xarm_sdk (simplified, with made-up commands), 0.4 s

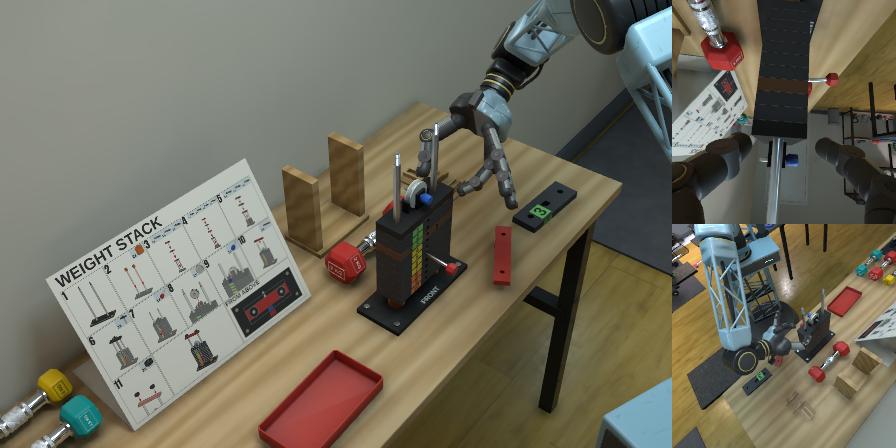R 729 85 232, -30 79 -54, -93 -37 -3, 63, tips 0 -44 176, 30 124 157, 0 42 178, -30 125 157. Camera -248 825 1186, 67 -35 -66, -49 -87 -4
arm.set_servo_cartesian([728.9, 84.9, 232.1, -177.1, 57.0, -66.0])
arm.set_gripper_position(351)
arm.move_thumb(0.0, -44.3, 175.8)
arm.move_index(30.3, 124.5, 157.1)
arm.move_middle(0.0, 42.0, 177.7)
arm.move_ring(-30.3, 124.6, 156.8)

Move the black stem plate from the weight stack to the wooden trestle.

arm.set_servo_cartesian([706.4, 145.9, 231.6, -177.2, 56.9, -66.0])
arm.set_gripper_position(344)
arm.move_thumb(0.0, -42.3, 175.8)
arm.move_index(30.3, 124.5, 157.0)
arm.move_middle(0.0, 41.0, 177.7)
arm.move_ring(-30.3, 124.5, 156.8)
